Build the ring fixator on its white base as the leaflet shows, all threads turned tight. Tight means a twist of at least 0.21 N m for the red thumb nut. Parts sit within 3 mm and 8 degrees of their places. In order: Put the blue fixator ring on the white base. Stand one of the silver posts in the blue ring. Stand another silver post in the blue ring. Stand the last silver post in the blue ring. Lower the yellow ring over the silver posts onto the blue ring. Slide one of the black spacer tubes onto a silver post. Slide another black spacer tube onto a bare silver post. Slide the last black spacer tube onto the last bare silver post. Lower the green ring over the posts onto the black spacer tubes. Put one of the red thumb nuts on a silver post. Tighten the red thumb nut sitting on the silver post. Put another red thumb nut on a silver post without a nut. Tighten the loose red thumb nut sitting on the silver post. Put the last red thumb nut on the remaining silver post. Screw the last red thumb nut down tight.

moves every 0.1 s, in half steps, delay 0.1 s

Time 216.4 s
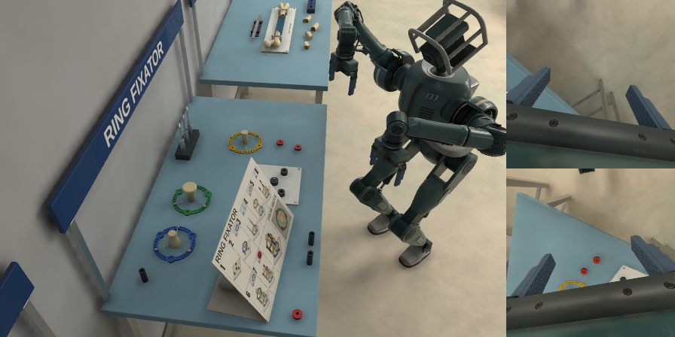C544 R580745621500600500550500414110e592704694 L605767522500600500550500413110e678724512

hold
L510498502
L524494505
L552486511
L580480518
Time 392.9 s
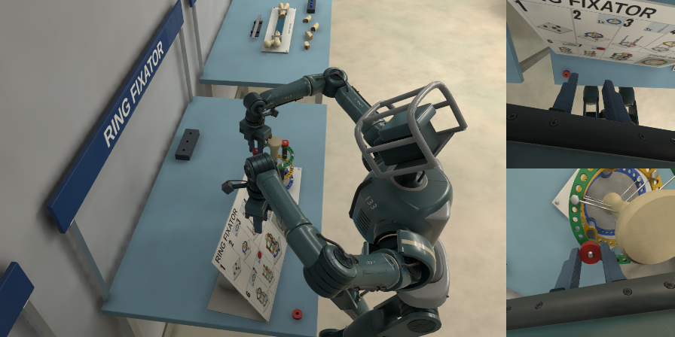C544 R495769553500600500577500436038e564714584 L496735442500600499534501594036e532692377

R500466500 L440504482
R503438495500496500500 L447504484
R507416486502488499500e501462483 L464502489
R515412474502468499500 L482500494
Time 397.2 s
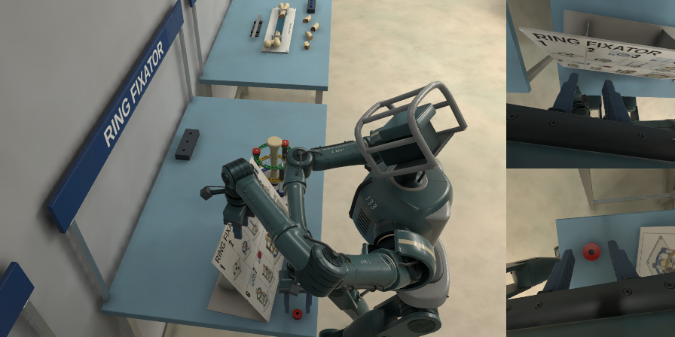C544 R524798412500594466400500500049e529737505 L485736439500600500534500594036e529694379

hold
R501508502
R501518504
R502530506
R502536506500498500490
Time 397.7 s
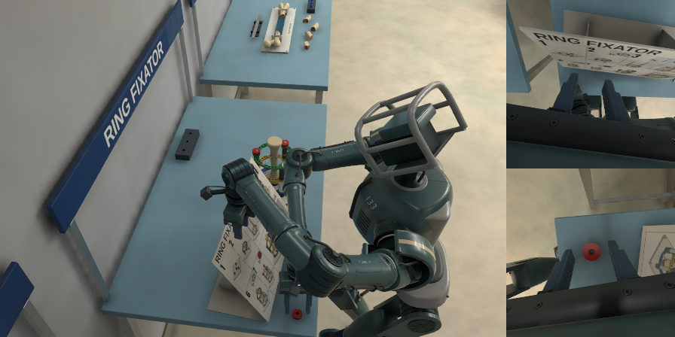C544 R525801413500594466400500500049e529739506 L485736439500600500534500594036e529694379

R503530503
R500520500
hold
hold
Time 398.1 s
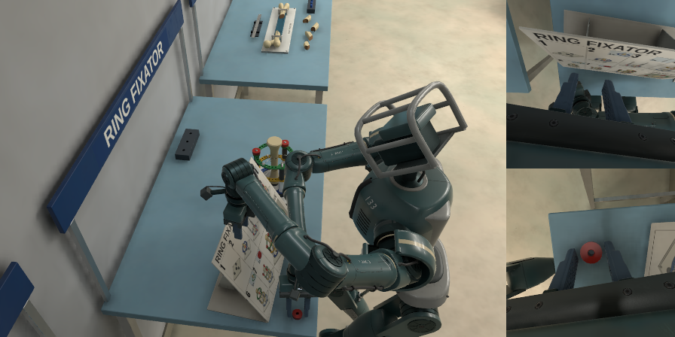C544 R525806413500594466400500499039e529742506 L485736439500600500534500594036e529694379

R500500500
R500500500500500500461
hold
hold
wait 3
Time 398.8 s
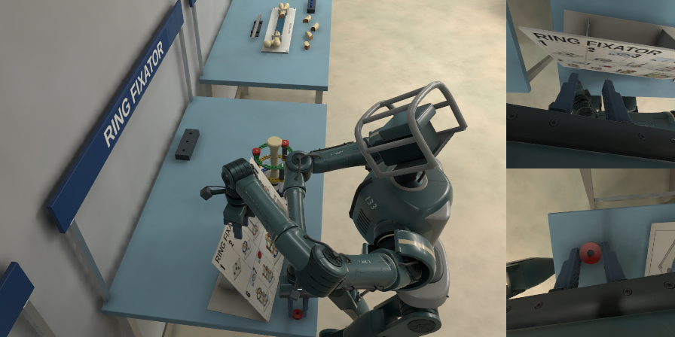C544 R525806413500594466400500499029e529742506 L485736439500600500534500594036e529694379

hold
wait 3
R501490504
R502476512
R504464533500496500500
